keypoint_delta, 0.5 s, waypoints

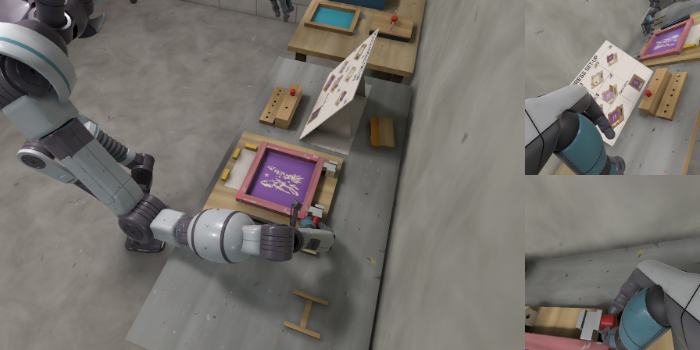R 164 952 475, 7 67 74, 88 31 -36, 7, tips 21 39 152, 23 78 155, 9 56 79. L 77 754 1304, 17 99 1, -56 9 82, 17, tips 21 -32 153, 23 -85 155, 8 -55 93. Base. Camera 997, 0 82 57, 100 0 0

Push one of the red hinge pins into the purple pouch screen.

R499497496496498501505501498t501496500i500502499m500500500 L499502493500500509505500501t500501500i500501500m500500500 B500500500
